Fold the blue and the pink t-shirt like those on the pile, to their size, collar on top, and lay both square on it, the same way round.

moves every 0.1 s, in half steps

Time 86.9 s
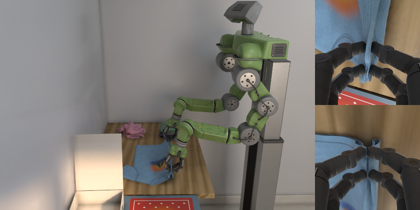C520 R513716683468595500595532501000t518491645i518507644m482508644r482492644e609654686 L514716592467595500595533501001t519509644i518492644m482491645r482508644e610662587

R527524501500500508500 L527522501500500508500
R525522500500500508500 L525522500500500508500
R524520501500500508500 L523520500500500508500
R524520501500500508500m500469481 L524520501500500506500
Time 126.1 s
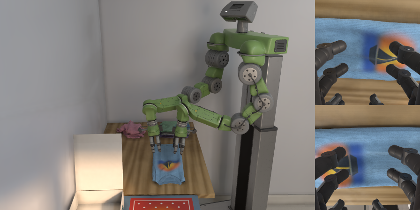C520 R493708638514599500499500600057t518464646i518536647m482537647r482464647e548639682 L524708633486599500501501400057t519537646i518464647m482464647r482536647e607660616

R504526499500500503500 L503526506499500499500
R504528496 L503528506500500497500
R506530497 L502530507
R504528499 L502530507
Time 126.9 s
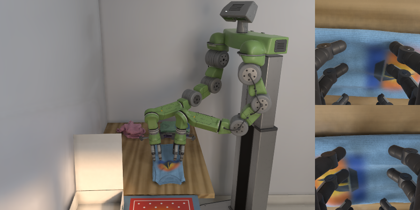C520 R494720637512599501499500600057t518464646i518536647m482537647r482464647e549644681 L524721635488599500501500400057t519537646i518464647m482464647r482536647e606663616

R504526499 L501526504501500499500
R504522499500500503500 L500522506
R504518499 L500516506
R503514500 L504514504
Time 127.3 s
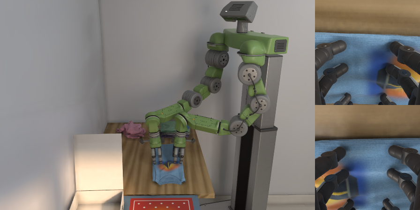C520 R495725636511599501499499600057t518464646i518536647m482537647r482464647e549646680 L524725636489599500501500400057t519537647i518464647m482464647r482536647e606664616

R503508500499500501500 L503508503
L501502501
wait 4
R501498501i500501499
hold
Lt499501500
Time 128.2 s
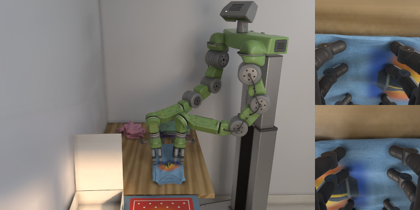C520 R495726636510599500499500600058t518464646i518537646m482537647r482464647e549647681 L524726636489599500501500400057t519537646i518464647m482464647r482536647e606664616

hold
Ri500500501
R501500501
R501502501 L501502501t501500500
R501504501 L501504501
R504506501 L500506500
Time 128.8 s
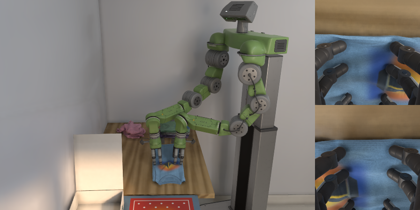C520 R495726636510599500499500600057t518464646i518537647m482537647r482464647e549647681 L524726636489599500501500400057t519537646i518464646m482464647r482536647e606664616

R504508501 L500506500
L501504501499500499500
Rt501499500 L501506501
hold
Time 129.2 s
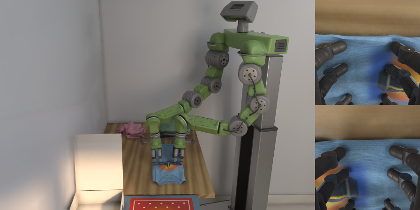C520 R495726636510600500499500600058t518464646i518537647m482537647r482464647e549647681 L524727637490599500501500400057t519537646i518464646m482464647r482537647e605664617

L501506499t500499500i500498501
R503508503
Li500498501
Li500498501
Rt500499501 L503508500
Lt499500501
hold
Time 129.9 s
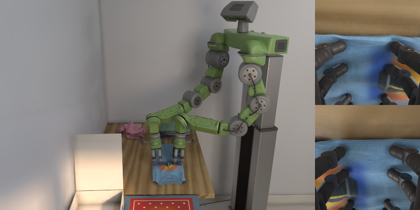C520 R495727636510600500499500600058t519463647i518537647m482537647r482464647e549647680 L524727636490599500501500400057t518537647i518464646m482463647r482536647e605664617

hold
Rt500499500 Li500497501
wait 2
Rt500501500i500498500m500498500r500502500 Lt500497499i500503500m500504499r500496499
Rt500508499i500489499m500489499r500511498 Lt500491498i500512498m500512498r500488498
Rt500514497i500480496m500480496r500520496 Lt500485497i500521496m500521496r500479496
Rt500518496i500475494m500476494r500524494 L501506499t501485497i500522496m500520496r500480496
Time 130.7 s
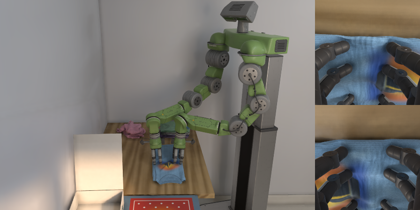C520 R495727636510600500499500600044t518469646i518529645m482528646r482473645e549647681 L524727636490599500501500400042t518530645i518472645m482473645r482527645e605664617

Rt500518495i500476493m500477493r500523493 Lt501485497i500519496m500518496r500482496
Rt500510499i500488498m500489498r500511498 L503504500t500491499i500509499m500508499r500492499
Rt500504501i500498501m500498501r500502501 L503504503t500496501i500502501m500501501r500498501
R504504501t500500503i500504504m500503503r500498503 L503504503i500498503m500497503r500502503
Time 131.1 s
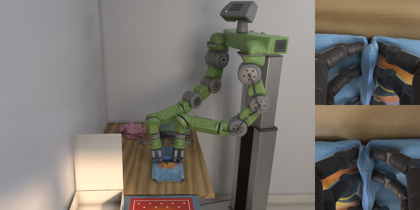C520 R495727636510599500499500600011t518484643i518511641m482512642r482489642e549647681 L524727636490599500501500400013t518516643i518488642m482488642r482513643e605664617

Rt500499502i500504503r500497502 L503506503t500501502i500497502m500497502r500503502
R503508503i500504503m500503502r500497502 Li500497502m500497502r500503502
Rt500498502m500503502r500497502 L503510500i500496502
Ri500504502r500497502 Lt500501501m500497501r500503501
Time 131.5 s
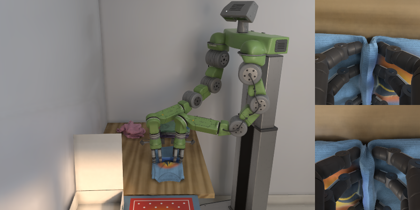C520 R495727636510600500499500600013t518485644i518513644m482515645r482486644e549647681 L524727636490599500501500400015t518517645i518486644m482485645r482515645e605664617

Rt500496502i500505502m500503501r500497501 Lt500502502i500495502m500497501r500503501
Rt500493502i500508502m500506501r500493501 L501508501t500506502i500492502m500494501r500507501
R504510504t500489502i500512502m500510501r500489501 Lt500510502i500488502m500490501r500510501
Rt500488502i500513502m500511501r500489501 Lt500511502i500487502m500490501r500510501
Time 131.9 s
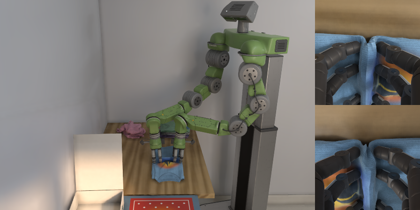C520 R495727636509600500499500600019t518483645i518517645m482520646r482480646e549647681 L524727636490599500501500400020t518519645i518483645m482479646r482521646e604664617

Rt500487502i500513502m500508501r500491501 Lt500511502i500487502
R504510501t500488502i500512502r500494500 Lt500510501i500488502r500505500
R504508501t500490502i500511502r500495500 Lt500510501i500490502r500504500
Rt500491502i500510502r500497500 Lt500509501i500491502r500502500
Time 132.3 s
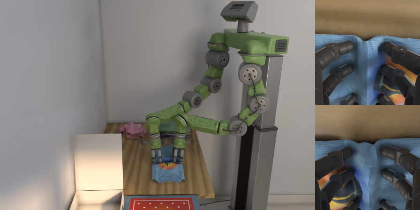C520 R495727636509600500499500600038t518473646i518526645m482527647r482471646e549647681 L524727637490599500501500400037t518527646i518474645m482473646r482528646e604664617

Rt500500501i500500501m500496499r500503500 L504508499t500500501i500500501m500504500r500496500
Rt500510498i500486498m500485496r500516497 Lt500489498i500513497m500515496r500484496
Rt500519494i500474492m500473490r500527491 Lt500480494i500526491m500527490r500472490
Rt500523491i500468487m500470487r500531487 Lt500476491i500532487m500531486r500468486
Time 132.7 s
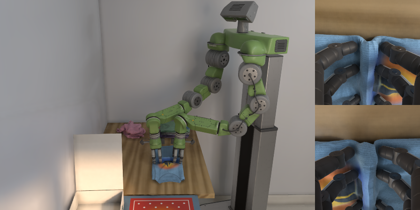C520 R495727636509600500499500600022t518480644i518517644m482515643r482483644e549647681 L524727636490599500501500400020t518520644i518484643m482485643r482515643e605664617

Rt500519493i500475489m500477489r500524489 L503506500t500482494i500524490m500523490r500477490
Rt500508498i500490497m500488496r500513496 L504504501t500492499i500510498m500512496r500487496
R504504504t500503501i500496501m500494500r500506500 L504504501t500497501i500504500m500506499r500494499
R504506504t500501502i500499502m500497501r500503501 L503506503t500499502i500501502m500503501r500497501
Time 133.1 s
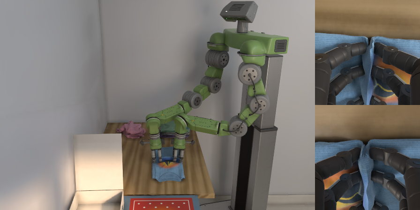C520 R495727636510600500499500600006t518487643i518508642m482509642r482489643e549647681 L524727636490599500501500400004t518512643i518492642m482490642r482510642e605664617

R503508503t500500502i500502502m500500501r500501501 L501508501t500500502i500499502m500501501r500499501
Rt500499502i500502502m500501501r500500501 Lt500501501i500497502m500499501r500501501
Ri500503501m500501501r500499500 L503510500t500501502i500497502m500499501r500501501
Rt500496502i500505502m500504502r500497501 Lt500503502i500494503m500496502r500504502
Ri500504503m500503502 L503508500i500497502m500499501r500501501
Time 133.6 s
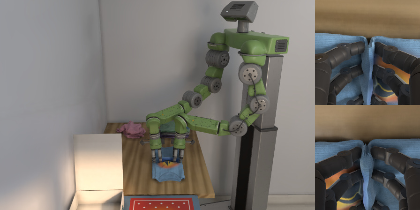C520 R495727636509600500499501600009t518487644i518512644m482513645r482487644e549647680 L524727636490599500501500400007t518513644i518489644m482488645r482513645e604664617

Rt500500501i500498501m500497500r500503500 Lt500500501i500503500m500504499r500495499
Rt500505499i500490497m500488496r500512496 L503508500t500495499i500510497m500512496r500488496
Rt500513495i500480491m500478489r500522490 Lt500489495i500518492m500519491r500480491
Rt500521490i500471483m500470482r500530483 Lt500481491i500527485m500528484r500472484
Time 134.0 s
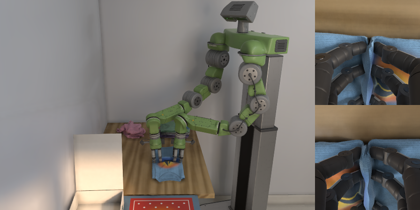C520 R495727636509600500499501600005t518488644i518509644m482509644r482490644e549647681 L524727636490599500501500400004t518512644i518492644m482491644r482510644e605664617

R504508504t500521489i500471482m500469481r500531481 Lt500479490i500529483m500530482r500470482
Rt500521489i500470482 Lt500479489i500529482m500531481r500469481
Rm500469481r500531481
R504510504 Lt500479489i500530482m500531481
hold
hold
hold
R504508504
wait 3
R504502504 L503502500
R504494504 L503494500
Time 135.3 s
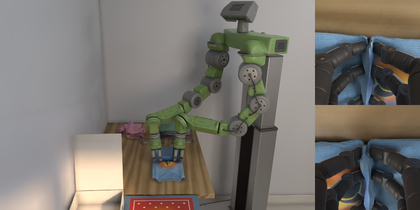C520 R495727636510600500499500600003t518489644i518508644m482509644r482491644e549647681 L524727636490599500501500400003t518511644i518492644m482491644r482509644e605664617

R504486504 L503486500500500503500
R503478503 L504478501i500530481
R503472500 L503470503
R503470500501500499500 L503468500
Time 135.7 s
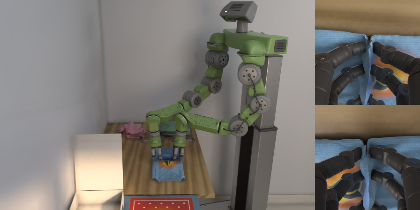C520 R495723636510599500499500600003t518489644i518508644m482509644r482491644e550646681 L524723636489599500501500400003t518511644i518492644m482491644r482509644e606664616

R503466500 L501466499500500503500
R501464501 L500464500
R500462500 L501462501
R500460500 L501460501499502501500
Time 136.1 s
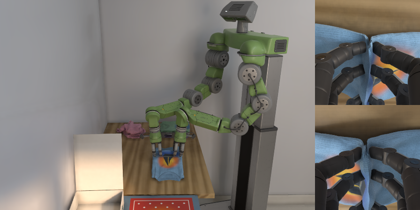C520 R495716636511599500499500600003t518489644i518508644m482509644r482491644e550644681 L524716636487599500501500400003t518511644i518492644m482491644r482509644e606662616

R501456501 L501456501500502503500
R501456501 L503456500
R501454501 L503456500500500503500
R500454500 L501454501
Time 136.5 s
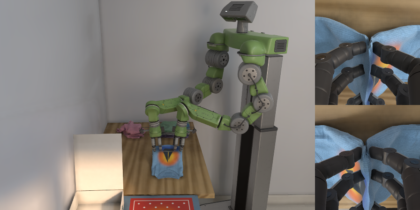C520 R495707636511599500499500600003t518489644i518508644m482509644r482491644e551641682 L524707636485599500500500400003t518511644i518492644m482491644r482509644e606660616

R500452500 L501454501499500504500
R499452501 L501452501500500506500
R501452501 L501454501500500506500
R501454501501500501500 L501454501
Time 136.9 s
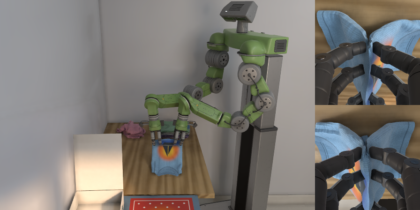C520 R495697636511599500499500600003t518489644i518508644m482509644r482491644e550637682 L524697636482598500500500400003t518511644i518492644m482491644r482509644e607657616

R500454500 L501454501500500503500
R499456501 L501454501500500506500
R499458501 L500456500
R500458500499500501500 L500458500499500504500
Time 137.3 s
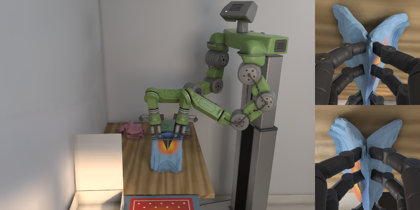C520 R494688636510599501499499600003t518489644i518508644m482509644r482491644e550633681 L524688636479598500500500400003t518511644i518492644m482491644r482509644e606655616

R500458500500500503500 L501462501500500503500
R500462503 L501464501501500504500
R500466503 L501464501500500506500
R499468501 L499468501
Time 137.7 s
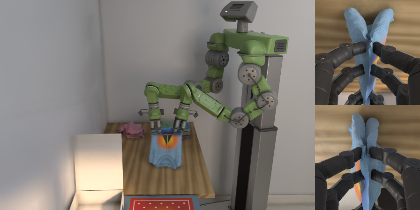C520 R494680636509600501499499600003t518489644i518508644m482509644r482491644e550629681 L524680636476597500500501400003t518511644i518492644m482491644r482509644e606652616

R500470500 L499472501
R500474500 L501474501500500503500
R501478501500500503500 L501476501
R501482501 L501482501
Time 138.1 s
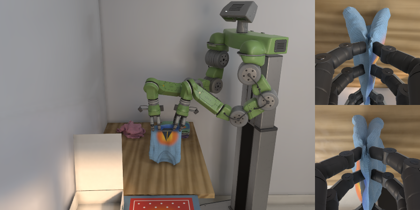C520 R493675636508600501499499600003t518489644i518508644m482509644r482491644e550626681 L523675636474597500501500400003t518511644i518492644m482491644r482509644e605650617

R501488501 L501488501
hold
hold
hold
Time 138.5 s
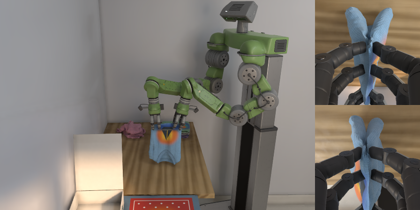C520 R493674636508600501499499600003t518489644i518508644m482509644r482491644e550625681 L523674636474597500501500400003t518511644i518492644m482491644r482509644e604649617

hold
hold
L504498504
hold
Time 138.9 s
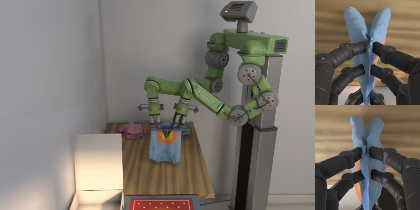C520 R493674636508600501499499600003t518489644i518508644m482509644r482491644e550625681 L523674636475597500501500400003t518511644i518492644m482491644r482509644e605649617

hold
L503500500
hold
hold
hold
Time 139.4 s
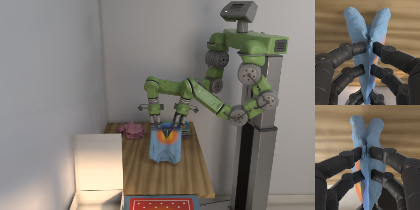C520 R493674636508600501499499600003t518489644i518508644m482509644r482491644e550625681 L523674636475597500501500400003t518511644i518492644m482491644r482509644e605649617

hold
hold
hold
R500496503497504500500 L500494500499504501500
R499492507497506500500 L497492500497506503500
